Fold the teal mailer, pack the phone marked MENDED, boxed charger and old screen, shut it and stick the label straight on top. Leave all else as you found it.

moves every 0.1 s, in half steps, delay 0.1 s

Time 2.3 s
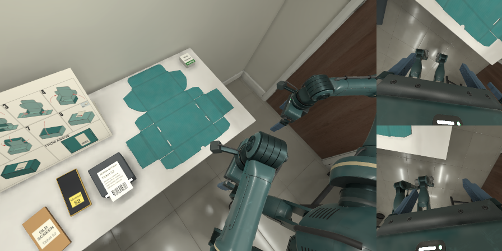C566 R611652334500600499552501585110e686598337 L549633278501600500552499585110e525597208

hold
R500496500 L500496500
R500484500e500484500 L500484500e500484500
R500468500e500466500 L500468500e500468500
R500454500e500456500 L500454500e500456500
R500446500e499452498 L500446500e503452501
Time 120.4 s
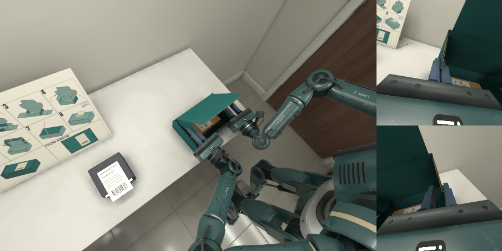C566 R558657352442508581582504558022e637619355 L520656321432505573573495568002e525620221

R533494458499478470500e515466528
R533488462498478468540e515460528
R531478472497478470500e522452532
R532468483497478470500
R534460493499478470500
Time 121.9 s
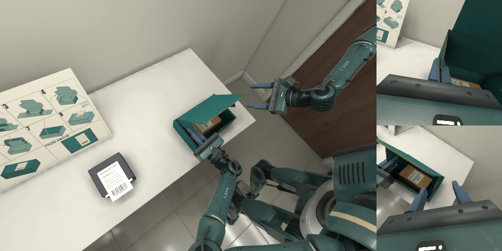C566 R571628345436568536514464592062e662571372 L520656321432506574573495568002e525620220

R472456511499478470500
R469460510497478470500
R465466505497478470500
R460474505499478470500
R456480501499478470500
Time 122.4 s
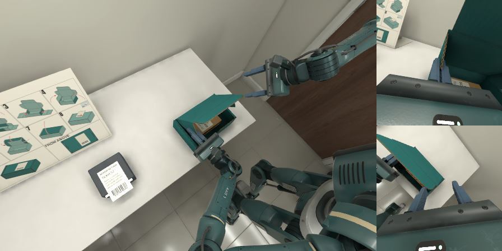C566 R563619347449582524488465593062e659564369 L520656321432506574573495568002e525620220

R453488498499476470500e438494467
R447496496499476470500
R445502495499478470500
R446506494499478470500
R454514491500478471500
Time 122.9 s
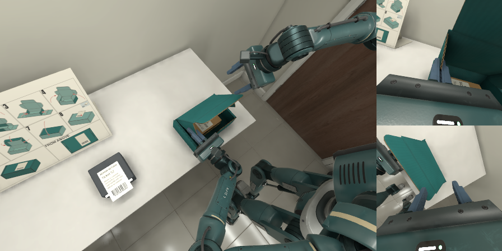C566 R550617346470594514460474588062e642564359 L520656321432506573573495568002e525619220

R460524490498478472500
R468536488500478471500
R474540488498480472500
R485526492499486483500
R495510498
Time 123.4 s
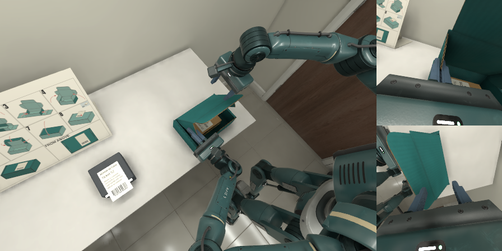C566 R542625342493599508439490578062e622572342 L520656321432506574573495568002e525619220

hold
hold
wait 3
R498500501
hold
R498500501
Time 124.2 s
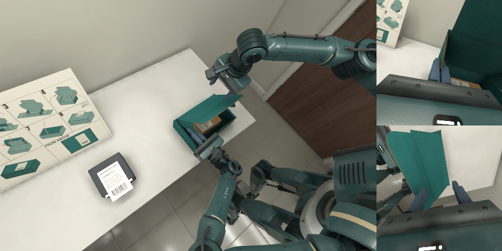C566 R541626342493599508438490577062e620574340 L520656321432506574573495568002e525619220

hold
hold
R510518484496500495500
R522538472489500492500
R524548471492500493500
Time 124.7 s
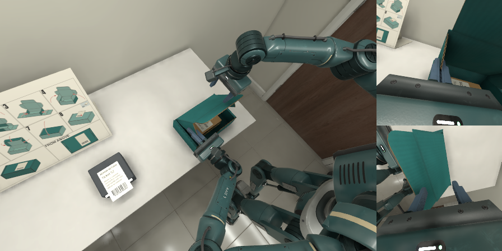C566 R543628340495600506437493578062e620574340 L520656321432506574573495568002e525619220

R518548481496500495500e510514517
R508552489499500498500e504512509
R502554499500500500496e502520508
R496550506
R493544512504500503488
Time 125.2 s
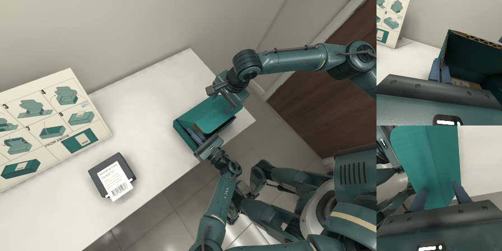C566 R546639336498600502437498578059e622578344 L520656321432505573573495568002e525620221

R491536513513502509500
R491528513524502518489
R493522512530500521500
R490518516532500525489
R490516516532500525500e510476507
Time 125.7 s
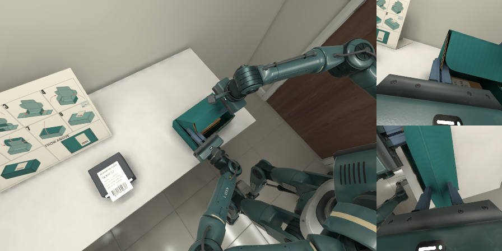C566 R545646338487598517439478576036e624579347 L520656321432505573573496568002e525620221

R491512518532500525491
R491510518532500525500
R493510514528500522500 L502504499497502495520
R494508511518500514500
hold
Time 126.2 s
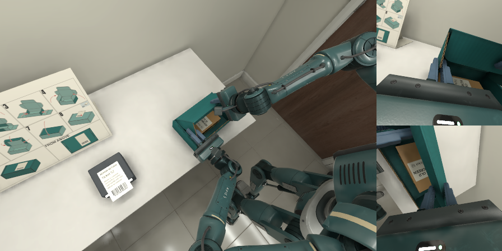C566 R543647340467585541447447566024e626574347 L520657320432506573573496568012e525620221

R497504504503502501500 L498500501
L499500498499500498500
R499504503 L511498486490504493500
R500506500 L526496470478510486500
R504510498 L531496463470512483500
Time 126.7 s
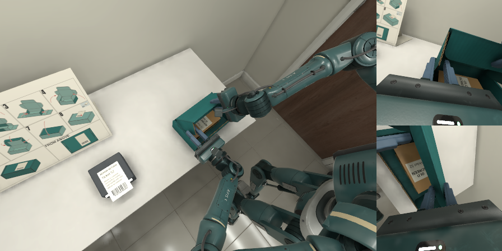C566 R542647340466584543448445565024e625574347 L523656317436516575575497566022e525616216

R506514495500500500503 L529494462470514483500
R509522491504500503500 L521492464470514483500
R510530489508500507503 L511488466472514482500
R512534488513500509500 L500484467473512484500
R510532489514500511500 L491480467471512485500
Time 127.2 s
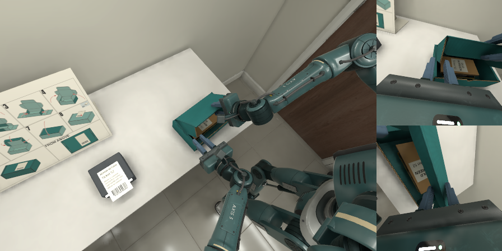C566 R545651338463580546450440563030e625574347 L527654309448543574582500557022e524606205

R508534489514500511500e493530499 L481478469470514483500
R508534489513500509500e493546503 L473474471470514483500
R507532490508500507500e495542504 L469472471472512482500
R505528491504500503510e496532502 L470472470472512482500
R507524490490500493500 L471476471472512482500
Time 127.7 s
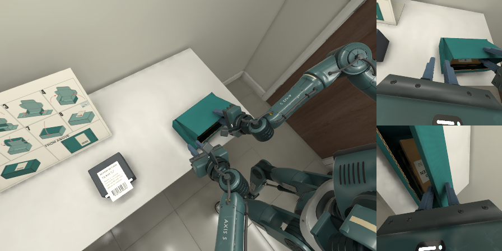C566 R547659335456571555455430555030e623582346 L521646299466570563589502546022e529594191

R509520487476500482512 L476478476475512485500
R510510489469500477500 L487488486485508492500
R511504486468500475507
R513502481468500475500 L502502499
R515504480469500477506
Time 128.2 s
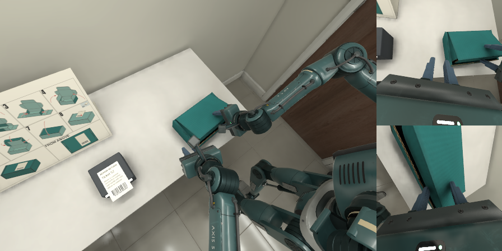C566 R550661332470587538445452568051e625584349 L517643296475579557592500540022e530592190

R515510480472500478500
R510516484473500480500
R507522490475500481500
R504526494479500483500
R503530496488500488500
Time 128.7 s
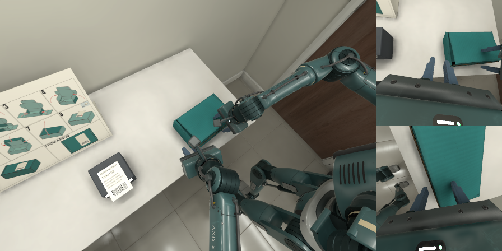C566 R553665328489598514438482577057e626591350 L518643296475579556591500540022e530592190

R501530497495500494500
R500522500
hold
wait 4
L497500499
hold
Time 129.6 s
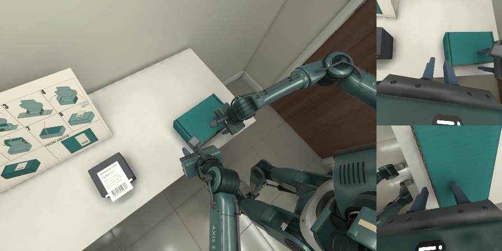C566 R553669327491599511438486577057e625594350 L518643296475579556591500540022e530592190

hold
hold
R501476497e501480502 L490502502498508510504
R502452495e504466505 L481504507495516522500
R505438496e505462506 L477504507494522529500
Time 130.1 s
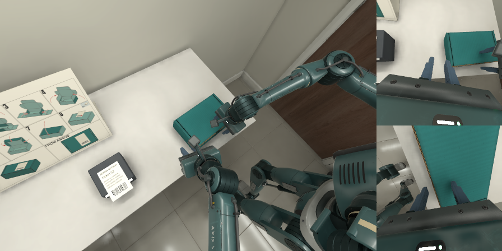C566 R553665327491599511438486577057e625593350 L516643296473578557593505537026e530592190

R505448496e507468506 L477504507494522529500
R503468496 L475504507493520528500
L473506508493518528500
L471506509491518528500
L471506509489520529500
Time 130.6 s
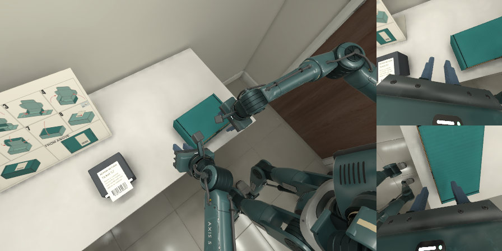C566 R554657326492599511438486577057e626586351 L509645298464573558593532518026e529592192

R500500500 L471504509491520528500
L470504507491518528500
L470504507491518528500
L473504508493518528500
L483502506495512518500
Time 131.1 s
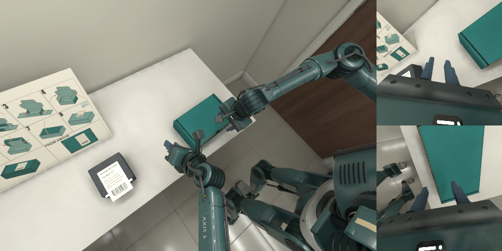C566 R554657326492599511438486577057e626586351 L501646301456568559583556498026e527593194

hold
L500500500
hold
B500501501
B496505511
B488513527
R498498496500500500500 B481521544
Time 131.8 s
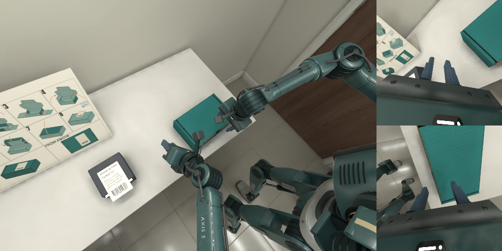C566 R553657325491599511437486577057e625586350 L499646299454567559580560495026e527593193

B476525553
B476525554
B480521545
B488513528
hold
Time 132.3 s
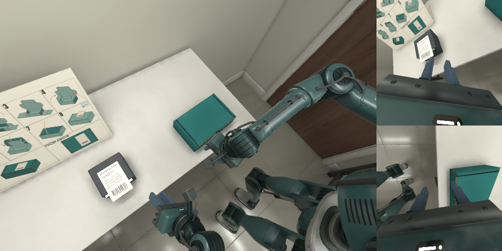C566 R541656290490599510425486565057e607586328 L493646256444566550580560510026e539593156

R501502506
hold
hold
hold
hold
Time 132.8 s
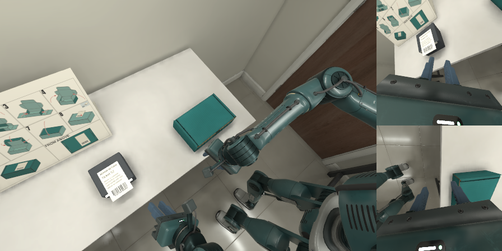C566 R540657288489599509424486563057e606586326 L493646252444566549580560511026e540593153

hold
L487502501492506511500
L474504501483512521500
L468506502481516526500
L470506503481516526500
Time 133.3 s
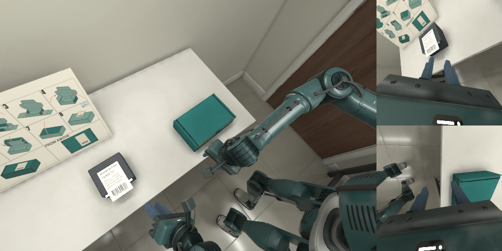C566 R540657287489599509424486563057e606586326 L489647252440564547574568502026e539594154

L470504501481516526500
L470504503481516526500
L470504503481516526500
L470506503479516525500
L471504500479514525500
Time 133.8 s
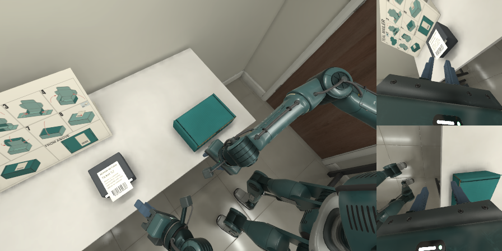C566 R540657287489599509424486563057e606586326 L480648253432557546552582476026e537595158

L474504501479512525500
L477504502479512525500
L478504501480512523500
L486502502487508515500
hold
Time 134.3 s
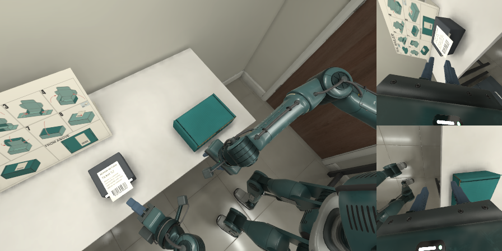C566 R540657287489599509424486563057e606586326 L475649253426550545532585458026e536596160

hold
hold
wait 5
L494524507511498510500
L491548513524498518500
L491564518530498521500e493552528
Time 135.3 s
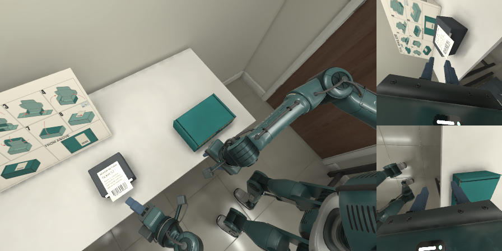C566 R540657287489599509424486563057e606586326 L474652254423544546527588462026e535598161

L486558518530498521500e492552535
L479548525526498519500
L467536529519500513500
L461522529510500507500
L463508524
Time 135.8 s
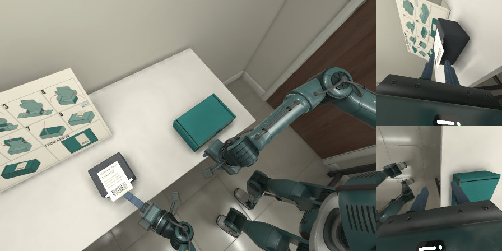C566 R540657287489599509424486563057e606586326 L467665261417520553513598483026e533611171

L478500515
L492500506
hold
L500500500500500500474
hold
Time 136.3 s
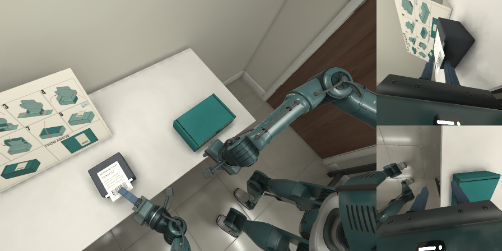C566 R540657287489599509424486563057e606586326 L463665263417520553513598483026e532613175

hold
hold
hold
hold
hold
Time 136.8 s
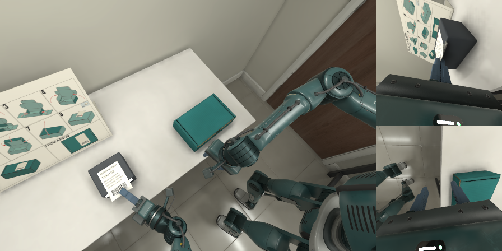C566 R541656287489599509424486563057e606586326 L463664264417519553512598484000e532613175

hold
L500492500497500499500
L501472502
L511450495
L522442485
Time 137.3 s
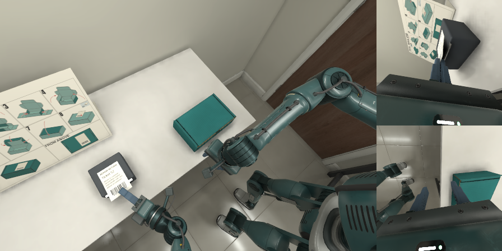C566 R540657288490599509424486563057e606586326 L463661264417520552513598483000e532612174

L526438481
L526438481
L527438483
L525442484
L515464491
